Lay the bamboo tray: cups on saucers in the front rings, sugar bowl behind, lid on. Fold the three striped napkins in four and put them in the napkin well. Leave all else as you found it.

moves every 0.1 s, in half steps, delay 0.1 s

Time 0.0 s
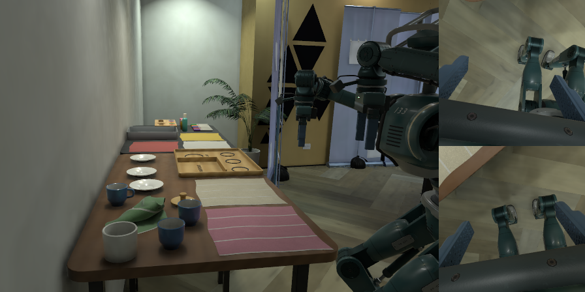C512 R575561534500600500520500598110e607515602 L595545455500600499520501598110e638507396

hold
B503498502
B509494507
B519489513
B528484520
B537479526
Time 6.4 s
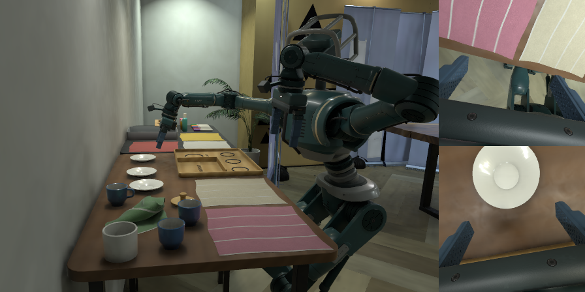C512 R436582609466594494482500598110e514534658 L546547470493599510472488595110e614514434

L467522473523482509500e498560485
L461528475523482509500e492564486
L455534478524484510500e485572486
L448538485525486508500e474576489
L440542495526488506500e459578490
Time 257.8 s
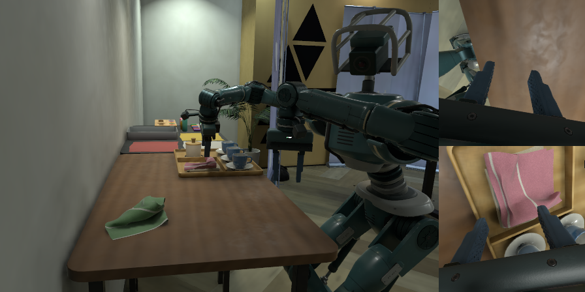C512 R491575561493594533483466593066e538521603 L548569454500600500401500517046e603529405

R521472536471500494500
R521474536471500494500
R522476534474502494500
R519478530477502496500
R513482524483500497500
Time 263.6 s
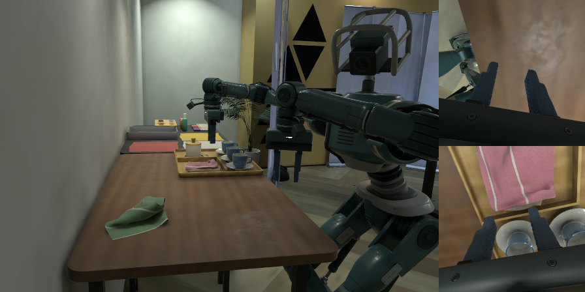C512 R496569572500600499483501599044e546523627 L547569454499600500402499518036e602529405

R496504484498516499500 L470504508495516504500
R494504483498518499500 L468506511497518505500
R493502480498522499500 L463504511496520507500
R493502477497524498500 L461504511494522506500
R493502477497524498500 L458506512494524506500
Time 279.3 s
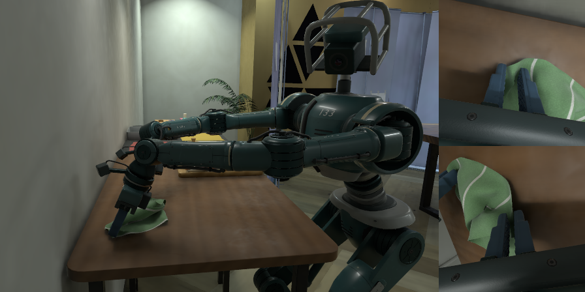C512 R451593470499581441477557579008e499548561 L441598434457590494487500599014e537544419

L500510500501500498500
hold
L501510498501500498494
L501510498499500497494
hold
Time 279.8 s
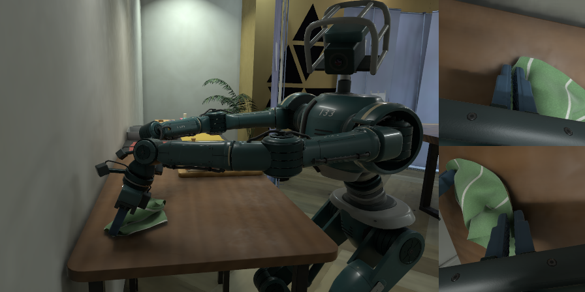C512 R451593470499581441477557579008e499548561 L440598434458590494487500599005e536544419

L502510501500500500500
hold
L501512498
hold
hold
L503510499
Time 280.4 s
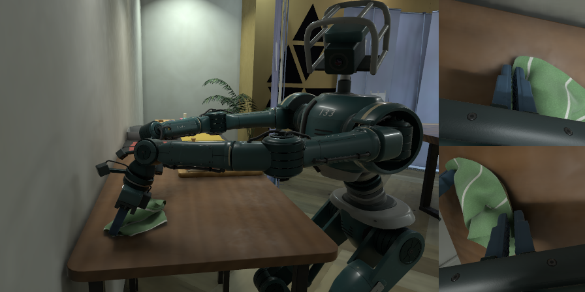C512 R451593470499581441477557579008e499548561 L440598434457590494487500599004e537544419

hold
hold
L501512498
hold
hold
L501510498
hold
hold
hold
hold
hold
hold
L501512498
hold
L501510498
hold
hold
hold
hold
hold
hold
hold
hold
L501512498
hold
L501510498
hold
hold
hold
hold
hold
hold
hold
hold
L501512498
hold
L501510498
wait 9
L501512498
hold
hold
L501510498499500497500
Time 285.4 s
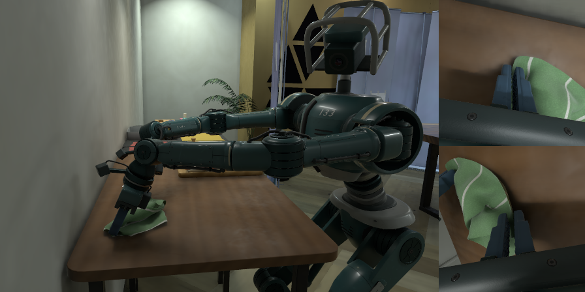C512 R451593470499581441477557579008e499548561 L440598434457590494487500599004e537544419

hold
L501508498500500496500
L503506499
R500498500 L503500499
R500494500 L503496499
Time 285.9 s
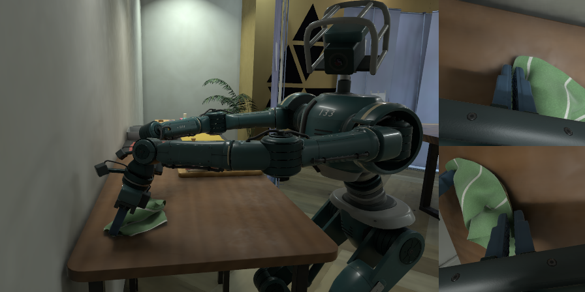C512 R451593470499581441477557579008e499548561 L441598434459591494487500599004e536544420

R499488502 L503488499500500500495
R498484503 L504482500
R500480504 L506478501
R500478504 L506478501
R500478504 L506478501
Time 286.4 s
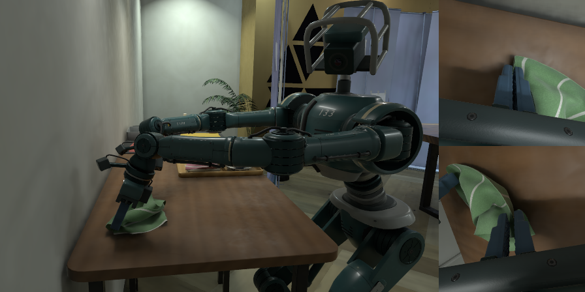C512 R451589471499581441477557579008e499546562 L442594434459591494487500599002e537542418

R500480504 L508478502
R500478507 L511478502
R502478508502498501500 L513476501
R504478509503496502500e498480503 L515474502501502498500
R508478510503494502500e499478506 L519472500501504498500
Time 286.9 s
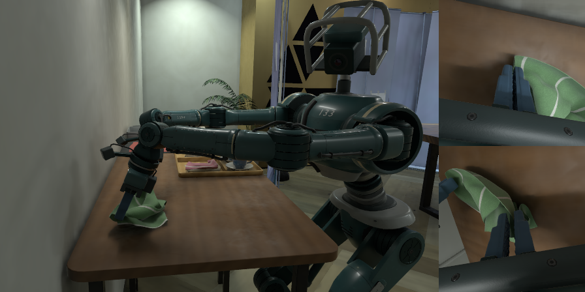C512 R451583472499582442476556579008e499543563 L445587435459591494487500599002e538539415

R509476512505492503500 L522472502499506497500
R511476513506490501500 L525470501499506497500
R512476514508490502500 L527472502
R514476515507488504500 L528470500501504498500
R514476515507488504500 L528470500502506497500
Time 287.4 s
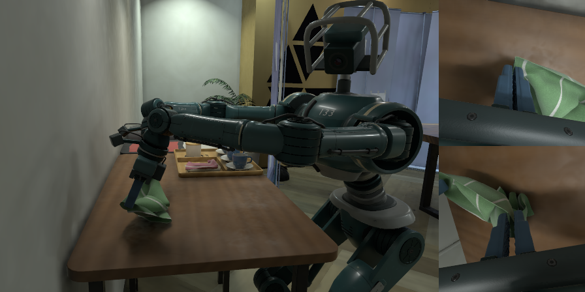C512 R454577476502585447468551580008e499538565 L451580435460592496491501600002e542535409

R514476515507490504500 L528472500500508496500
R515478514508490502500 L526474499500506496500
R512480514508490502500 L523476500499504497500
R511482513507490504500 L522480499499504497500
R509486512505492503500 L519482500501504498500
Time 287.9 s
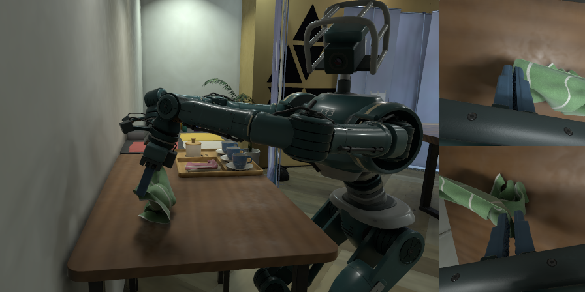C512 R457571480504588452459545579009e499534567 L458573435463593498497500600002e545531404

R507488509503494502500 L514484499501504498500
R504490505503496502500 L510490499
R502496504 L505496499
hold
hold
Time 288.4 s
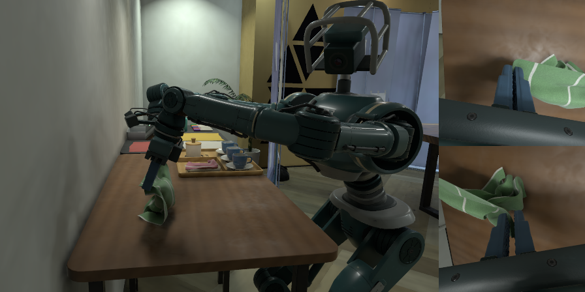C512 R459568481504589455454541579009e499532567 L461570435464593500499500600002e547530401

hold
R503490502501498498500 L503492502
R508480502 L508482502
R510470503502498501500 L512472503
R511466504502498501500 L514466504499498497500
R513462505502496501500 L515462506
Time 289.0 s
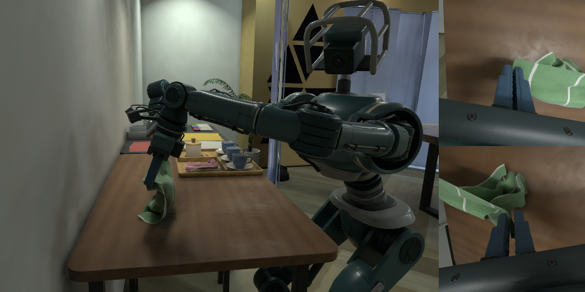C512 R460565482504590456454541579009e499530568 L463566436464593500499500600002e548528401

R513460505504496500500 L516458507
R516456505 L519456507499498497500
R518456506503496499500 L519456507
R516456507502496501500 L520456510500500496500
R518456506503496502500 L523456509
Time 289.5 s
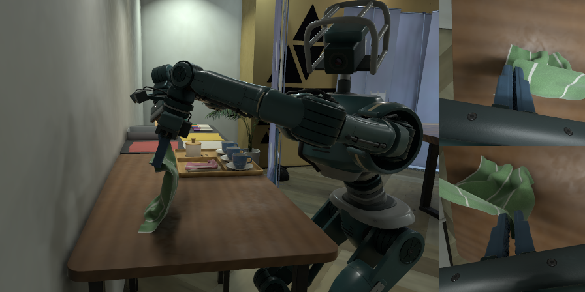C512 R464554483505591458451539578009e500524568 L467555437466594499497501600002e549522401

R520456505504496500500 L524458510501498498500
R522462506503496499500 L524462510501498498500
R521468508503496499500 L526466511500498496500
R523472509 L528470512500498496500
R527474509504498500500 L532474512500498496500
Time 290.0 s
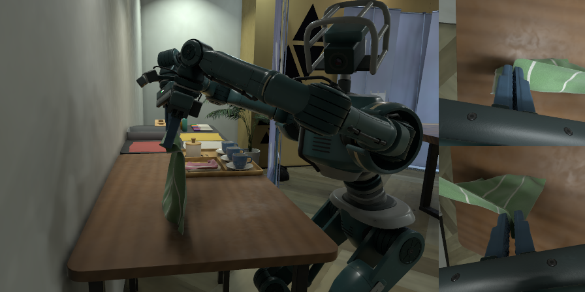C512 R469543485506592461448536577009e502519568 L474544440468595499496500600002e551517402

R532478512504496500500 L538478514500498496500
R539480516504496500500e510482522 L545480518500498496500
R547482519504496500500 L552480522500498496500
R552482522504496500500 L561478527500498493500
R556480524504496500500 L567478528500498493500
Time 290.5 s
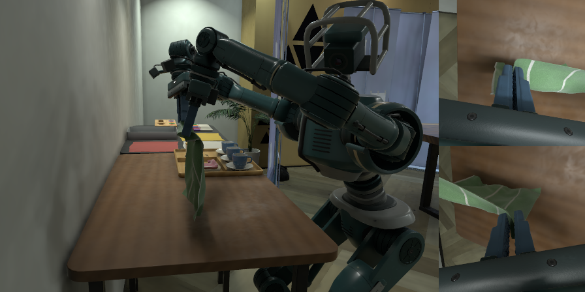C512 R479537489507593464446533577009e504515572 L485538444472596498494500600002e554514400

R561480527505498499500 L571480529500498493500e527468490
R565482527505498499500 L574482528502498492500e530462492
R565484527505496499500 L575482531502498492500e529466494
R565484527504496500500 L575484531501498491500e530464497
R564486526504496500500 L573484530500498493500e526466499
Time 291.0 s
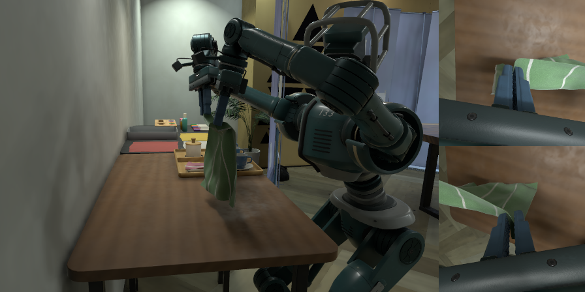C512 R495532496507595469444530577009e507512580 L504533452477597498492500600002e560506398

R561488527507498500500 L571484529500498493500e519476500
R557488525505498499500 L565486527501498494500e513484501
R552488522504498500500 L562488525501498494500e512484503
R548490521503496499500 L556490524501500494500
R541492517503498499500 L547492519500500496500
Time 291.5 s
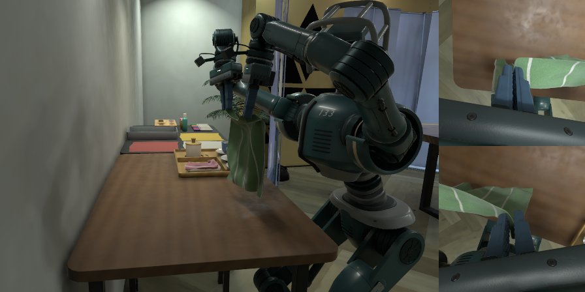C512 R511529503507596473442526577009e510509586 L522530460483599498490500599002e565500398

R530494513503498499500 L536494514500498496500
R523496509 L526494511
R513498505 L513496505
hold
L500500500
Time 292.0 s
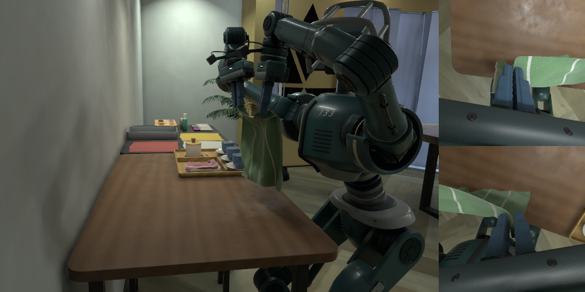C512 R518528507508597475441524577009e512508588 L531528463486599498489500599002e567497399

hold
hold
hold
hold
hold
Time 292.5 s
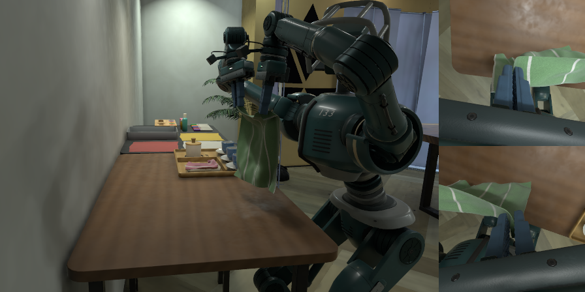C512 R518527507508597475441525577009e512508588 L531528463486599498489500599002e567497399

hold
hold
hold
hold
hold
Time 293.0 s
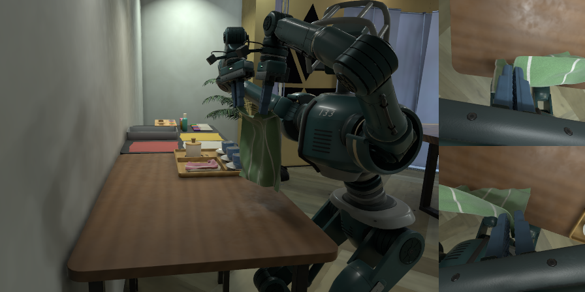C512 R518528507508597475441525577009e512508588 L531528463486599498489500599002e567497399

hold
hold
hold
hold
hold
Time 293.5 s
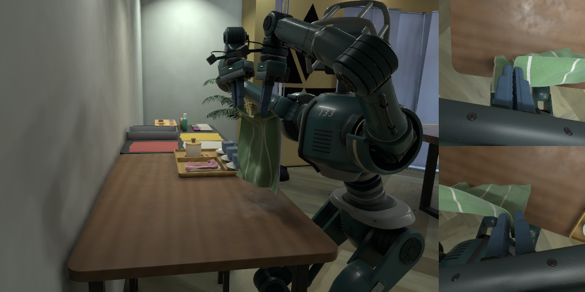C512 R518528507508597475441525577009e512508588 L531528463486599498489500599002e567497399

hold
hold
hold
hold
hold
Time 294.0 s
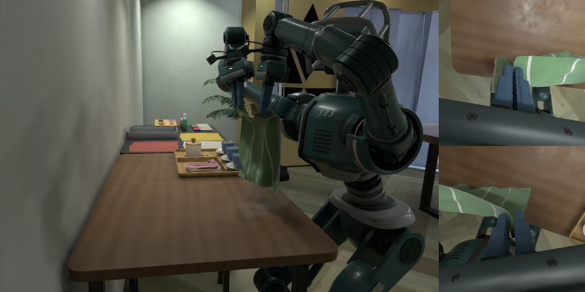C512 R518528507508597475441525577009e512508588 L531528463486599498489500599002e567497399

hold
hold
hold
hold
hold
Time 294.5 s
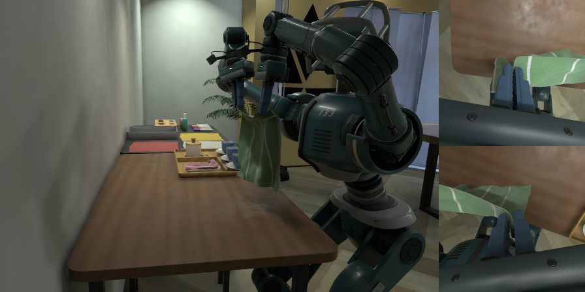C512 R518528507508597475441525577009e512508588 L531528463486599498489500599002e567497399

hold
B497498499
B489493494
B476485488
B463478482
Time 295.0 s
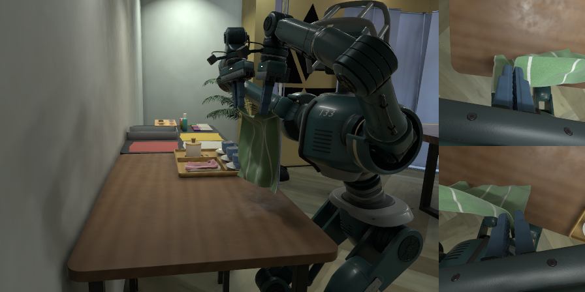C512 R519528508508597475441524577009e513508590 L532528465486599499489500599002e567497400

B455473478
B455472477
B460475480
B468480484
B482489490
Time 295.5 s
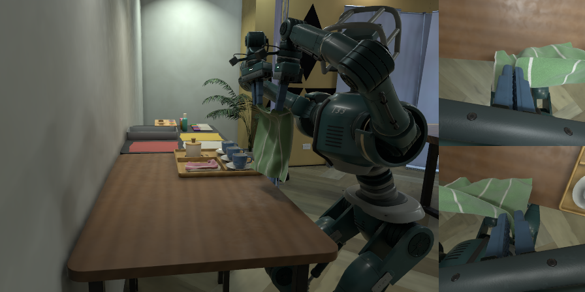C512 R537527534506596474447525581009e537508615 L547528489486599499497500600002e577497422

hold
hold
hold
hold
hold
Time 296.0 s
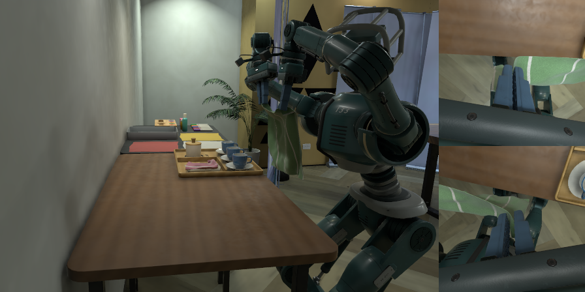C512 R541528538506597475448525582009e543508620 L550528494486599500499500600002e579497426

hold
hold
hold
hold
hold
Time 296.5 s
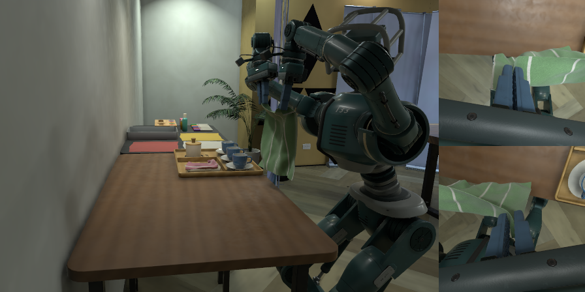C512 R541528538506597475448525582009e543508620 L550528494486599500499500600002e579497426

hold
hold
hold
hold
hold
